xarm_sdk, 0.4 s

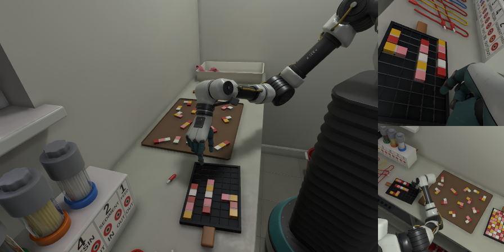R 546 -311 63, -4 14 -99, 90 43 2, 39, tips 15 10 125, 15 84 125, 7 44 75, -10 40 66, -21 40 59. Base. Camera 875 115 526, -45 -72 -53, -82 56 -7
arm.set_servo_cartesian([546.5, -310.8, 63.3, 178.6, -8.5, 115.8])
arm.set_gripper_position(345)
arm.move_thumb(15.1, 9.8, 124.7)
arm.move_index(15.1, 83.8, 125.1)
arm.move_middle(6.6, 43.6, 74.6)
arm.move_ring(-9.7, 39.9, 66.2)
arm.move_little(-21.2, 39.6, 59.1)
base.move(0.0, 0.0, 0.0)

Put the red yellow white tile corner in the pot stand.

arm.set_servo_cartesian([512.1, -406.0, 70.4, 178.8, -3.6, 103.3])
arm.move_thumb(15.2, 9.8, 124.7)
arm.move_index(15.1, 83.9, 125.9)
arm.move_middle(6.6, 43.6, 74.7)
arm.move_ring(-9.7, 39.8, 66.2)
arm.move_little(-21.8, 39.7, 59.0)
base.move(-0.1, 0.0, 0.0)
